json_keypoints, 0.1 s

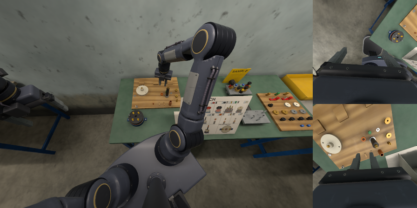R 452 -352 181, 0 0 -100, -74 -68 0, 28. L 384 225 409, 0 0 -100, 0 -100 0, 110. Base. Head -32 59. Camera 30 -36 765, 44 -27 -86, -52 -85 0
{"right": {"points": [452.2, -352.0, 300.8, 469.6, -335.3, 180.8, 434.3, -367.7, 180.8]}, "left": {"points": [384.2, 225.5, 529.2, 384.0, 160.4, 409.3, 384.0, 290.4, 409.2]}, "base": [0.0, 0.0, 0.000], "head": [-0.552, 1.028]}

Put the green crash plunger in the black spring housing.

{"right": {"points": [465.0, -398.2, 289.0, 483.7, -382.7, 169.1, 447.2, -413.8, 168.9]}, "left": {"points": [384.3, 225.4, 529.2, 384.1, 160.4, 409.2, 384.1, 290.4, 409.2]}, "base": [0.1, -0.1, 0.000], "head": [-0.550, 1.028]}
